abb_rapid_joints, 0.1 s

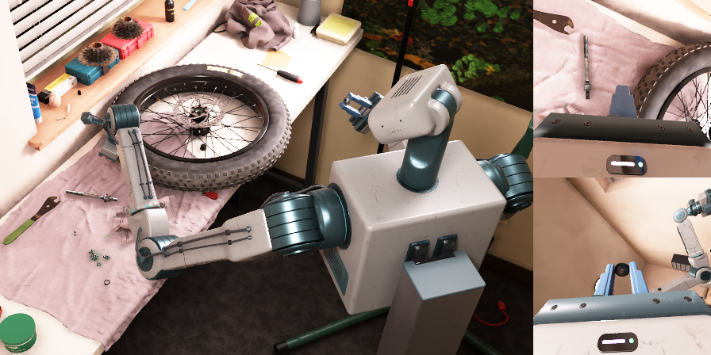R joints 22 3 88 130 -81 -164, 582 -97 275, -5 79 61, 0 61 -80, 24. L joints 34 35 86 24 -96 -128, 681 536 128, 40 17 -90, 79 -56 25, 0. Torso joints 917. Camera -786 614 1435, 68 -25 -69, -29 -96 5
T_ROB_R: MoveAbsJ [22.4,3.1,87.8,129.6,-81.0,-163.7], vmax, fine, tool0;
T_ROB_R: g_MoveTo 23.5;
T_ROB_L: MoveAbsJ [34.1,34.6,86.0,24.1,-95.8,-127.8], vmax, fine, tool0;
T_ROB_L: g_MoveTo 0.0;
Set_torso [916.8];

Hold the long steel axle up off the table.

T_ROB_R: MoveAbsJ [22.4,3.0,87.8,129.5,-81.0,-163.7], vmax, fine, tool0;
T_ROB_R: g_MoveTo 0.1;
T_ROB_L: MoveAbsJ [30.8,34.9,85.3,20.0,-95.5,-128.2], vmax, fine, tool0;
T_ROB_L: g_MoveTo 34.0;
